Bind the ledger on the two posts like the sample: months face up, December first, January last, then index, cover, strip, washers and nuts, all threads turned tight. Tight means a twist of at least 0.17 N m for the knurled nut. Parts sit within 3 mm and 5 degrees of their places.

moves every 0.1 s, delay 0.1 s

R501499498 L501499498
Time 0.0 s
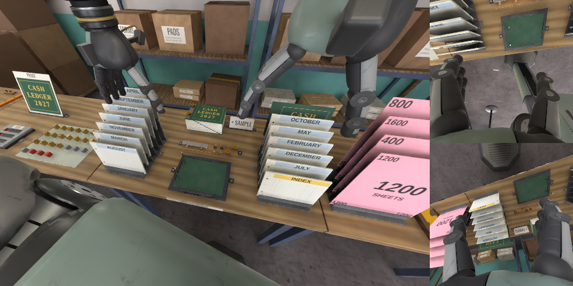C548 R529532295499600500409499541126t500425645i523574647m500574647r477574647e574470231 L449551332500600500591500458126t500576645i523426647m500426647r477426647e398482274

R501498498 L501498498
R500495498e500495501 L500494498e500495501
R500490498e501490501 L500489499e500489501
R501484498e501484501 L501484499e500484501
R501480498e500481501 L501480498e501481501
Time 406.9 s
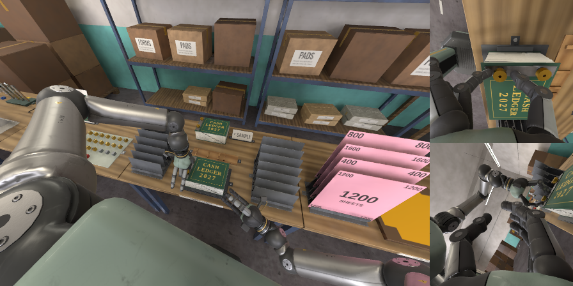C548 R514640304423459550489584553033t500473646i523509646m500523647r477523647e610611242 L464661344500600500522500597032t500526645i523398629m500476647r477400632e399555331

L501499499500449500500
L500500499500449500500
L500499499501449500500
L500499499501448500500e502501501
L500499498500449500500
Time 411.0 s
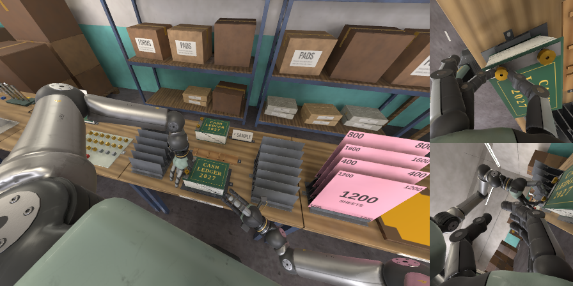C548 R514640304423459550489584553033t500473646i523509646m500523647r477523647e610611242 L464660343500600500574500567018t500519645i523422645m500483646r477419643e400553332

L500498499499553500500m500520491e503494502
L501498498500553500500
L501497498500553500500
L501498498500554500500
L500498499500552500500t500485494m500522490e503493502
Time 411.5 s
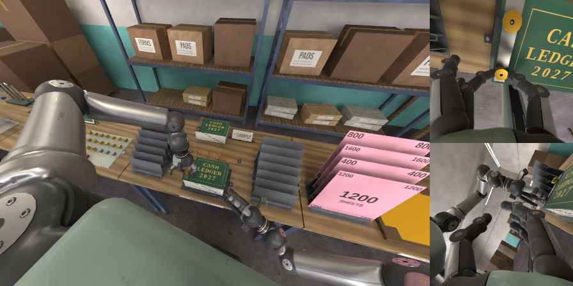C548 R514640304423459550489584553033t500473646i523509646m500523647r477523647e610611242 L464660343500600500597500474019t500519645i523422645m500483646r477422645e401551332

L500497499500552500500
L501498499500549500500m500523489
L501498499500531500500
hold
hold
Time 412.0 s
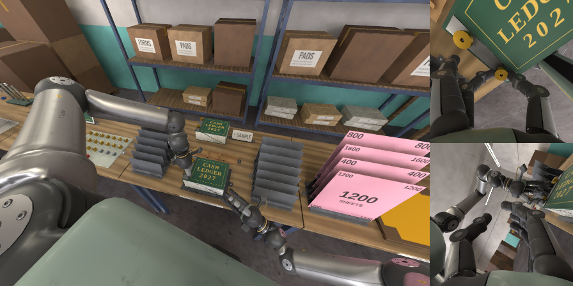C548 R514640304423459550489584553033t500473646i523509646m500523647r477523647e610611242 L464660343500600500544500410018t500519645i523422645m500483646r477422645e402550333

L501498498500500500500
Lt500488496m500518493
L500497498500499500500t500496499m500506498
L500497498500497500500t500501500m500499500
L501498499500497500500
L501498499500497500500t500501500
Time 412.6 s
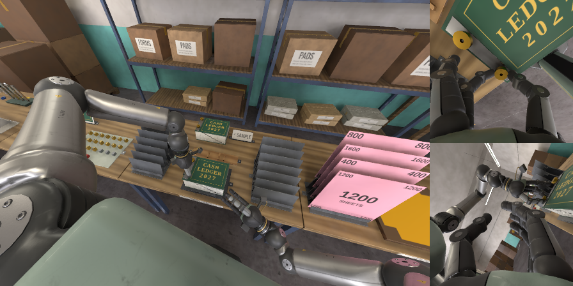C548 R514640304423459550489584553033t500473646i523509646m500523647r477523647e610611242 L464660343500600500545500411022t500520645i523422645m500481647r477422645e402550333

L500499499500495500500t500501500m500500499
L500499498500492500500t500503500m500498500
L500499498500485500500t500505499m500496499
L500499499500475500500m500496500
L500499499500463500500t500502500i500498499r500498499e501501500
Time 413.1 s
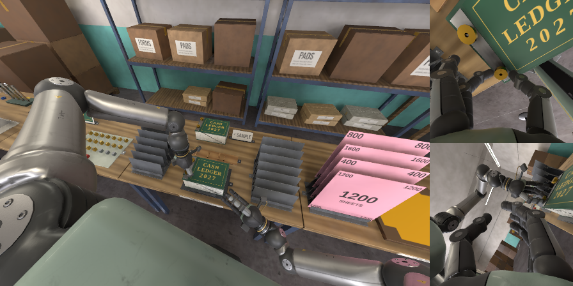C548 R514640304423459550489584553033t500473646i523509646m500523647r477523647e610611242 L464660343500600499561500421028t500524645i523422645m500478646r477422645e401550333

L500499498501453500500t500501500i500487493r500488494
L500499498501450500500i500484491r500483491
L500499499500449500500i500484490r500486492
L500499500500449500500i500487491r500487491e501503501
L500500499500448500500i500490492r500491493
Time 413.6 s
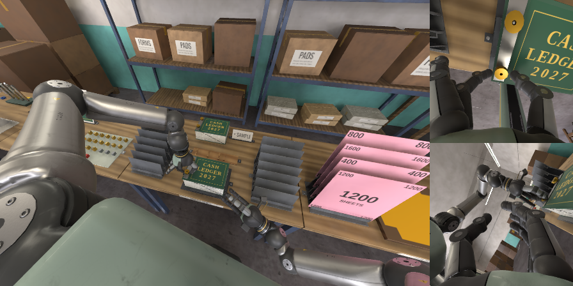C548 R514640304423459550489584553033t500473646i523509646m500523647r477523647e610611242 L464659343500600500600500498031t500525645i523406636m500476646r477407637e400552332

L501499499500449500500r500492494
L500499498500449500500e501502501
L500499499501448500500i500497497r500498498
L500499499501448500500r500498498
L500499498500449500500
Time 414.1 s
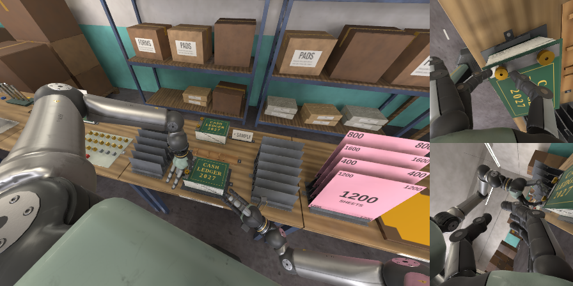C548 R514640304423459550489584553033t500473646i523509646m500523647r477523647e610611242 L464659343500600500558500582031t500525645i523401632m500476646r477400631e399553331

L501499498500449500500r500497497
L501499499500448500500e501502501
L500499499500449500500
L500499499500449500500
L500499498500447500500e502501501
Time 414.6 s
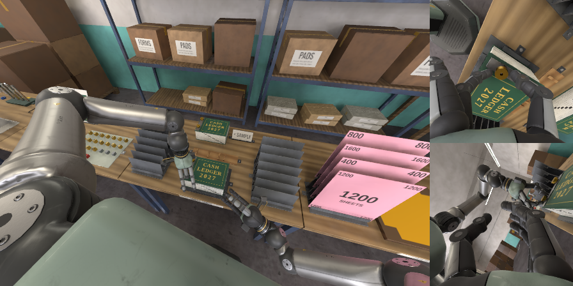C548 R514640304423459550489584553033t500473646i523509646m500523647r477523647e610611242 L464659343500600500466500594031t500525645i523400632m500476646r477400631e399555331

L501499499500447500500
L501499499500449500500
L500499499500448500500
L500499499500448500500
L500499499500448500500e502501501
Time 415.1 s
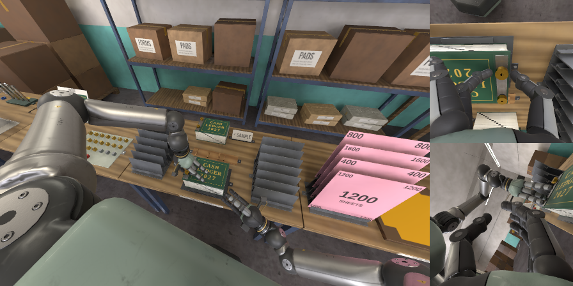C548 R514640304423459550489584553033t500473646i523509646m500523647r477523647e610611242 L464660343500600500403500524031t500525645i523400632m500476646r477400631e398557331

L500499499501448500500
L501499499501448500500
L500499498500452500500
L500499498500471500500
L500499498500490500500
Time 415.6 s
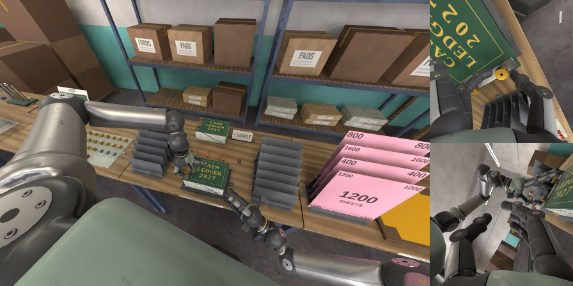C548 R514640304423459550489584553033t500473646i523509646m500523647r477523647e610611242 L464660343500600500422500438031t500525645i523400632m500476646r477400631e398559330

hold
hold
L500499499500502500500t500499500i500497497m500501500r500498498
L500500499500503500500t500496500m500504500
L500500499500503500500
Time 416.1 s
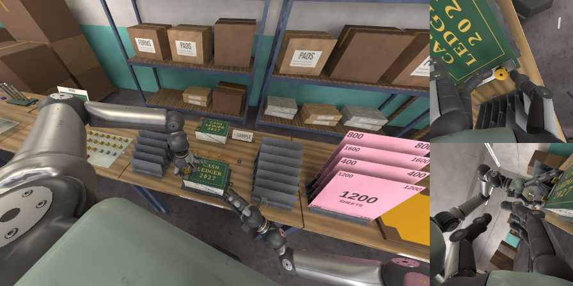C548 R514640304423459550489584553033t500473646i523509646m500523647r477523647e610611242 L464660343500600500423500436031t500525644i523400632m500476646r477400632e398559330

L500500499500503500500t500496500m500504500
L500499498500504500500t500496500m500504500r500497497
L500499498500505500500t500496500m500504500
L500499499500510500500t500501500m500501500
L500500499500518500500t500492497i500498498m500515494r500498498e503498502
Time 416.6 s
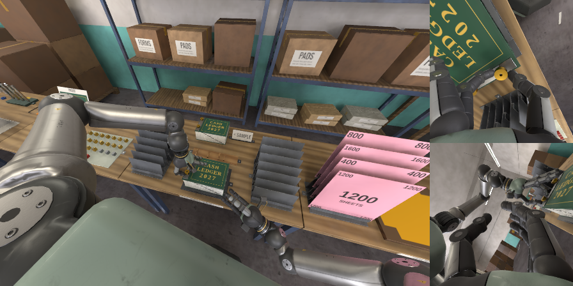C548 R514640304423459550489584553033t500473646i523509646m500523647r477523647e610611242 L464660343500600500418500443022t500520645i523401632m500480647r477401632e398559330

L501500499500533500500t500483493i500501501m500528487r500501501
L501499498500546500500t500477489i500504503m500535481r500504503
L500499498500551500500i500506504m500533482r500506504e503496502
L500499498500552500500t500477490i500506505r500506505
L500498498501553500500i500507504m500532483r500507505
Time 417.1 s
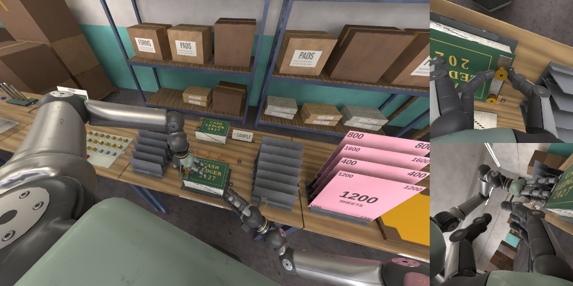C548 R514640304423459550489584553033t500473646i523509646m500523647r477523647e610611242 L464660343500600500401500513018t500519644i523406636m500483645r477406636e398558330

L500498498501552500500t500478490i500507504r500507504
L500498498500553500500i500507504r500506504e503496502
L500498498500552501500i500507504r500504502
L500498498500553501500i500507504m500532484r500505503
L500498498500553500500t500479491i500506503r500503502e503494502
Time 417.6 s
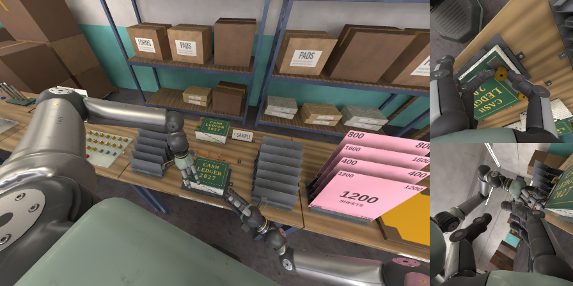C548 R514640304423459550489584553033t500473646i523509646m500523647r477523647e610611242 L464660343500600500456500590018t500519644i523416642m500483645r477414642e399556331

L500498498500553500500m500531484r500504502
L500498498500553500500
L500499498500552500500t500479491i500502501r500501500
L500499499500553500500t500480491m500530485r500501500
L500498499500552500500m500529485r500502501e503495502
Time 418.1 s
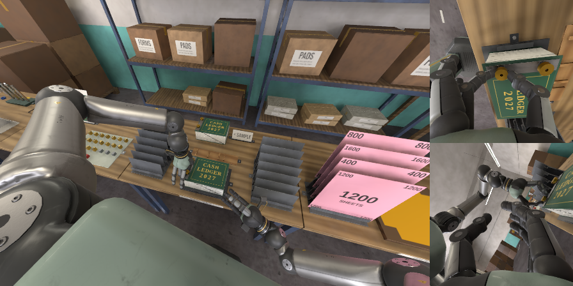C548 R514640304423459550489584553033t500473646i523509646m500523647r477523647e610611242 L464660343500600500551500586018t500519644i523421645m500483646r477419644e399554331

L500498498500553500500m500529486r500503501
L500498498500553500500r500503501
L500498499500552500500
L500499499500554500500e503494502
L500498498500554500500
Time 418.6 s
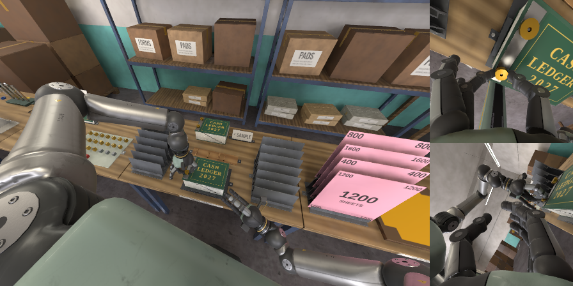C548 R514640304423459550489584553033t500473646i523509646m500523647r477523647e610611242 L464660343500600499600500504018t500519644i523422645m500483646r477422645e400553332

L501498498500552500500
L500499499500552500500
L500498499500553500500t500481492m500528486e503494502
L500498498500549500500
L500498498500530500500
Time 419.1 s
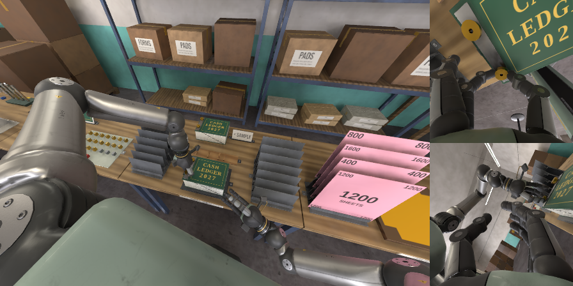C548 R514640304423459550489584553033t500473646i523509646m500523647r477523647e610611242 L464660343500600500559500419018t500519644i523422645m500483646r477422645e401550333

L500498498500511500500
hold
hold
L500498499500499500500t500490497m500515495
L500498499500498500500t500501500m500501500
L500498498500497500500m500499500
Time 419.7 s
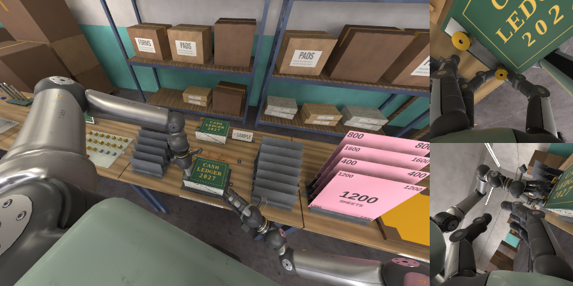C548 R514640304423459550489584553033t500473646i523509646m500523647r477523647e610611242 L464660343499600500544500410018t500519644i523422645m500483646r477422645e402550333

L500499498500496499500
L501499499500495499500t500500499m500500499
L500499499500493500500t500501499m500500499
L500499499500485501500t500504500m500497500
L501499499500475500500t500504500m500497500
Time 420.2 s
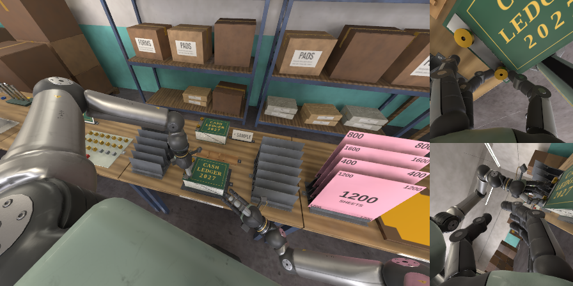C548 R514640304423459550489584553033t500473646i523509646m500523647r477523647e610611242 L464660343500600500551500414023t500521644i523422645m500480646r477422645e401550333

L501499499501462500500e500500500
L500499498501453500500i500490495m500498500r500490495
L500499499500449500500i500485491r500484491
L500500499500448500500t500501501i500484491r500483490
L500499499500449500500i500487491r500485490
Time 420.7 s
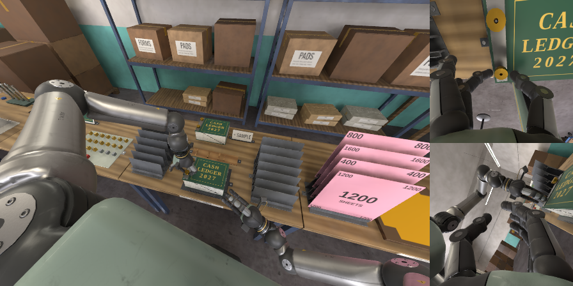C548 R514640304423459550489584553033t500473646i523509646m500523647r477523647e609612242 L464660343500600500595500470030t500525644i523415642m500477646r477415642e401552332

L501499499500448500500i500489492r500490492e500502501
L500499498500449500500i500495495m500499500r500493494
L501499499501449500500i500493494
L500499498501448500500i500496496r500497498
L500499499500449500500e501501501
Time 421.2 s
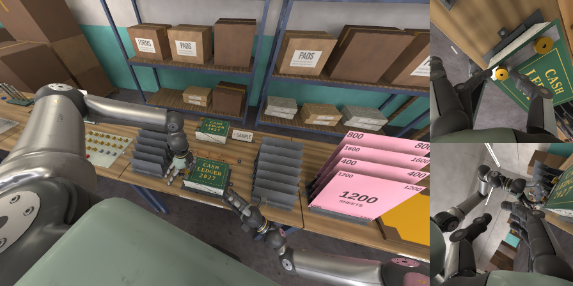C548 R514640304423459550489584553033t500473646i523509646m500523647r477523647e610611242 L464660343501600500579500562032t500525645i523400632m500476646r477399630e399554331

L500499499500449500500
L501499499500449500500
L500499498500449500500
L500499499500448500500
L500499499500448500500e501500501
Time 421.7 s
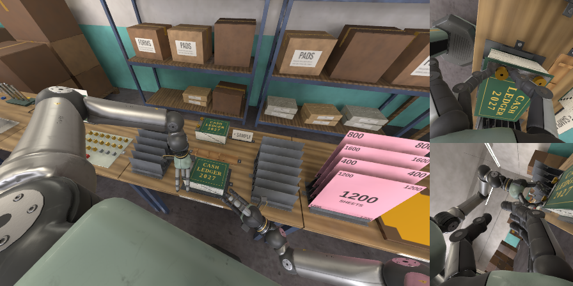C548 R514640304423459550489584553033t500473646i523509646m500523647r477523647e610611242 L464660343500600500494500600032t500525645i523398629m500476646r477397629e399555331

L500499499500448500500
L501499499500448500500
L500499498500448500500
L500499499500449500500
L500499499500448500500e502501501
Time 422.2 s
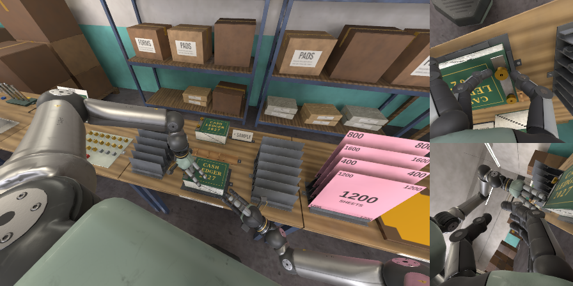C548 R514640304423459550489584553033t500473646i523509646m500523647r477523647e610611242 L464660343500600500414500551032t500525645i523398629m500476646r477397629e398557331

L500499498500449501500
L501499499501448500500
L501499499501449500500
L500499498500452500500
L500499498500469500500
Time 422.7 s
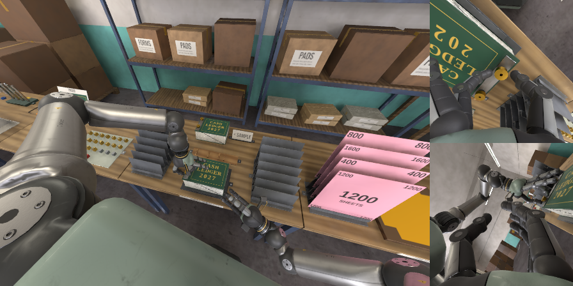C548 R514640304423459550489584553033t500473646i523509646m500523647r477523647e610611242 L464660343500600500409500458032t500525645i523398629m500476646r477397629e398559330

L500499499500489500500
hold
hold
L501499499500502500500t500498500m500501500
L500499499500503500500t500495500m500504500
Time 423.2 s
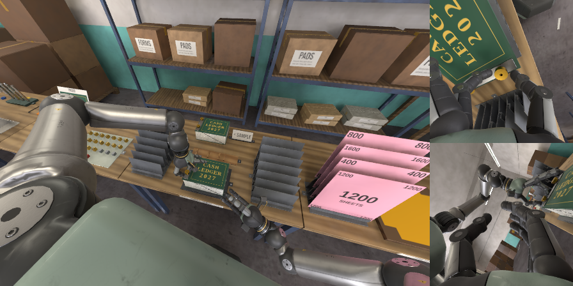C548 R514640304423459550489584553033t500473646i523509646m500523647r477523647e610611242 L464660343500600500424500435032t500525645i523398629m500476646r477397629e398559330

L500499499500503500500t500495500e503497502
L500499499500503500500t500495500m500504500
L501499499500504500500t500495500m500504500
L501500499500505500500t500499500m500504500
L501500499501510500500t500499500m500501500
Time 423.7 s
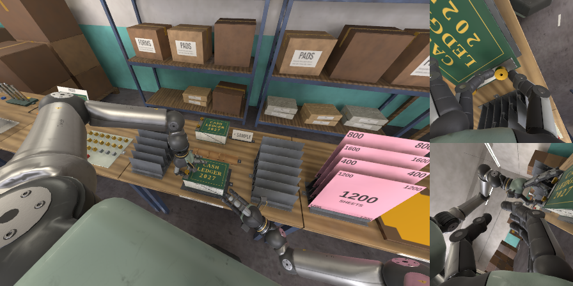C548 R514640304423459550489584553033t500473646i523509646m500523647r477523647e610611242 L464660343500600500420500439023t500521645i523398629m500480646r477397629e398558330

L500499499501518500500t500490496i500502502m500513495r500502501
L500499499500533500500t500480492i500505504m500526488r500505504
L500499499500546500500t500477489i500506505m500531484r500506505
L501499499500550500500t500479491i500506505m500529486r500506505e502495502
L501499499500553500500i500506505r500506505
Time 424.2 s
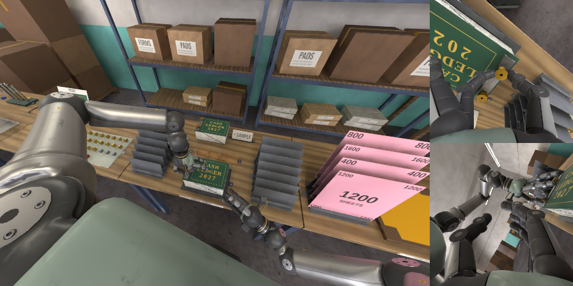C548 R514640304423459550489584553033t500473646i523509646m500523647r477523647e610611242 L464660343500600500401500483018t500518644i523401632m500483646r477401632e398558330

L501498499500553500500i500507505r500506505
L501498499500553500500t500481492i500507505m500528487r500507505
L500499499500552501500i500507504r500506504e504496503
L500499499500553501500i500507504m500527487r500503502
L501498499500553500500i500507504r500503502
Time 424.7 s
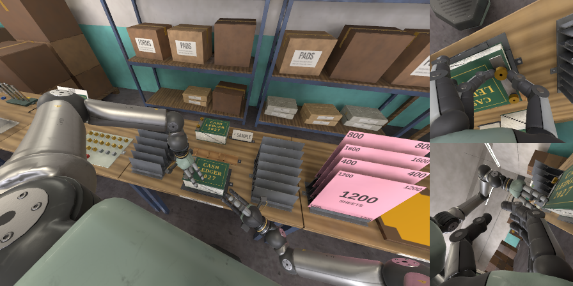C548 R514640304423459550489584553033t500473646i523509646m500523647r477523647e610611242 L464660344500600500432500573018t500518644i523410639m500482646r477410640e399557331

L500498499500553500500t500482492i500507504r500503502e503495502
L500499499500553500500i500507504
L500499499500552500500
L500498499500553500500
L500498499500552500500e503495502
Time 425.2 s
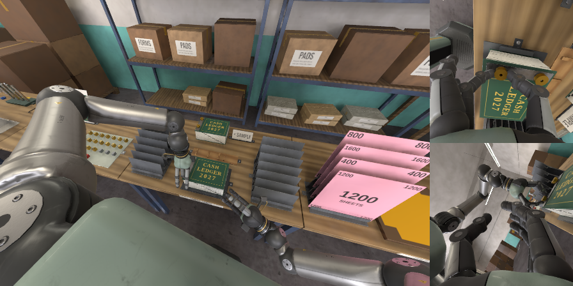C548 R514640304423459550489584553033t500473646i523509646m500523647r477523647e610611242 L464660344500600500524500597018t500518644i523420645m500482646r477414642e399555332

L500499499500553500500
L500498499500553500500
L500498499501553500500
L500499499501552500500e503494502
L500498499500553500500
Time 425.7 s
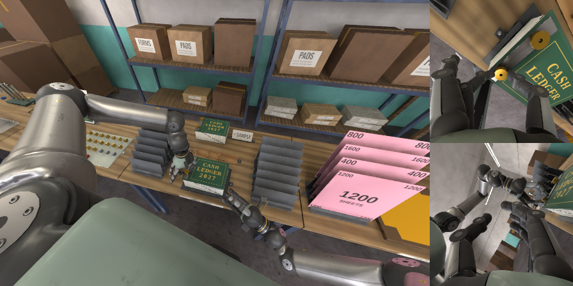C548 R514640304423459550489584553033t500473646i523509646m500523647r477523647e610611242 L464660344500600500594500533018t500518644i523421645m500482646r477414642e400553332

L500498499500553500500
L500499500500552500500
L500498500500552500500e504495502
L500498500500553500500
L500498500500549500500
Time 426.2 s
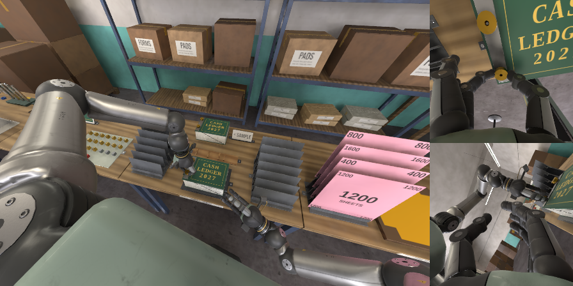C548 R514640304423459550489584553033t500473646i523509646m500523647r477523647e610611242 L464660344500600500580500439018t500518644i523421645m500483646r477414642e401551333

L500498500500530500500
L500498500500511500500
hold
hold
L500498500500498500500t500486495m500520492
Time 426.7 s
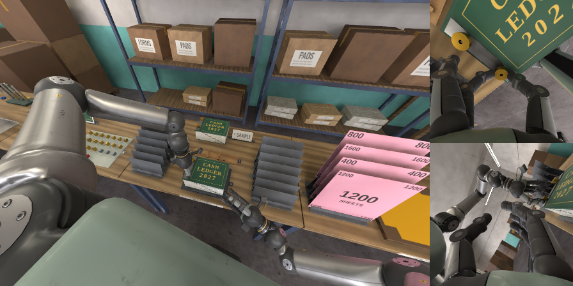C548 R514640304423459550489584553033t500473646i523509646m500523647r477523647e610611242 L464660344500600500543500410018t500518644i523421645m500483646r477414642e402550333

L500498500500497500500t500495499m500507498
L501498499500496500500t500501500m500499500
L501499499500496500500
L500499499500495499500t500500499
L500499499500492499500t500500499m500500499
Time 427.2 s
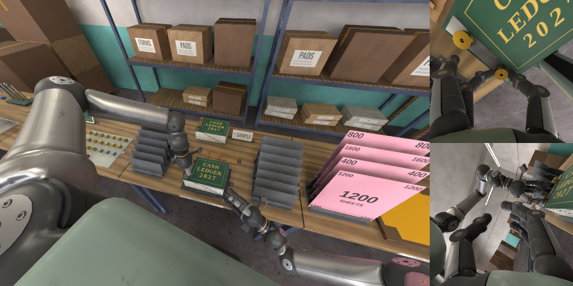C548 R514640304423459550489584553033t500473646i523509646m500523647r477523647e610611242 L464660344499600500547500412022t500521645i523421645m500481646r477414642e402550333

L500499499500484500500t500502499m500497500e502499501
L500499499500475501500t500503499m500496500
L501499499501463500500
L501499498501454500500t500502500m500499500
L500499498500450500500i500489494m500499500r500493495e501502500
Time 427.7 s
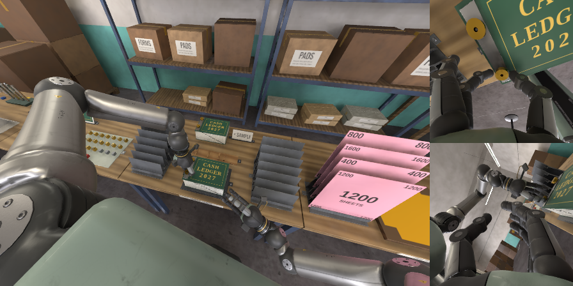C548 R514640304423459550489584553033t500473646i523509646m500523647r477523647e610611242 L464660344500600500577500437028t500523644i523421645m500478646r477414642e401550333

L500499499500449500500t500501501i500483490r500488491
L500499499500448500500t500501501i500483489r500488491
L500499498500448500500i500488492m500499501r500490492
L500499499500449500500t500501500i500491493r500493494
L500499499500448500500i500493495r500495496e501501501
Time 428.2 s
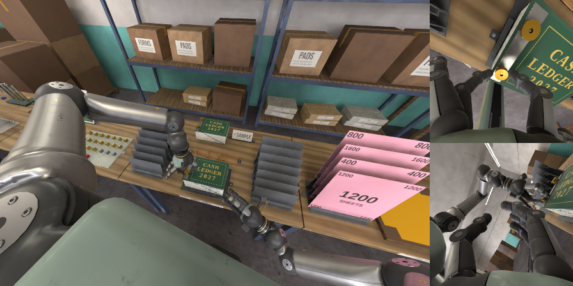C548 R514640304423459550489584553033t500473646i523509646m500523647r477523647e610611242 L464660344500600500596500527030t500525645i523404635m500477646r477403633e400553332

L500499499501448500500
L501499499501449500500i500498498
L500500498500449500500
L500499498500448500500i500498498
L500499499500448500500i500497497e502502501
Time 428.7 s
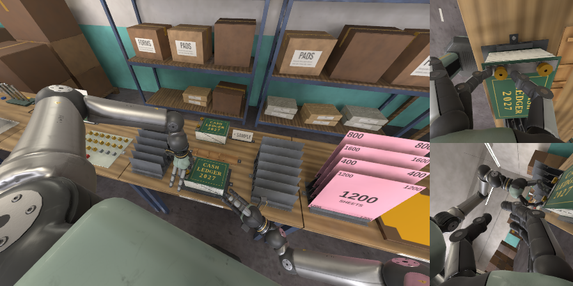C548 R514640304423459550489584553033t500473646i523509646m500523647r477523647e610611242 L464660344500600500532500595032t500526645i523400631m500476647r477397629e399555331

L501499499500448500500
L501499499500448500500
L500499498500448500500
L500499499500448500500e502501501
L500499499500449500500
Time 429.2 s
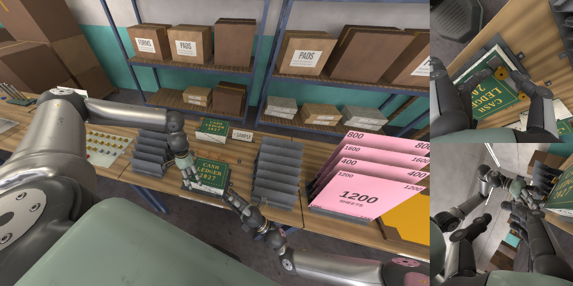C548 R514640304423459550489584553033t500473646i523509646m500523647r477523647e610611242 L464660344500600500439500579032t500526645i523400631m500476647r477398629e398557331

L501499499501448500500
L500500498500448500500
L500499499500448500500
L500499499500449500500e502502501
L500499499500448500500
